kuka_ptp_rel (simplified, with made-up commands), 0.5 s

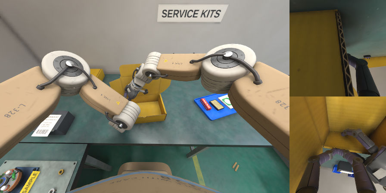R joints 98 -13 -116 56 -36 25 -15, 460 123 889, 4 53 -85, -98 -13 -13, 0, tips 0 -9 144, 0 2 144. L joints 96 -11 -131 104 -81 -41 132, 447 130 823, 70 15 -69, -14 99 7, 5, tips 0 10 145, 0 -11 145. Torso joints 465. Base. Head 0 48. Camera 102 1 1332, 67 0 -75, 0 -100 0

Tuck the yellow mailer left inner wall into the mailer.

R: PTP_REL {A1 8.73, A2 14.95, A3 6.66, A4 27.16, A5 -11.54, A6 -13.52, A7 16.26}
R: GRIP(71.6)
R: SET_thumb({thumb_x 0.0, thumb_y -34.7, thumb_z 2.7})
R: SET_index({index_x 0.0, index_y 38.6, index_z 5.5})
L: PTP_REL {A1 6.10, A2 5.94, A3 3.98, A4 5.87, A5 5.10, A6 4.71, A7 -4.75}
L: GRIP(37.7)
L: SET_thumb({thumb_x 0.0, thumb_y 17.2, thumb_z 1.3})
L: SET_index({index_x 0.0, index_y -16.6, index_z 1.4})
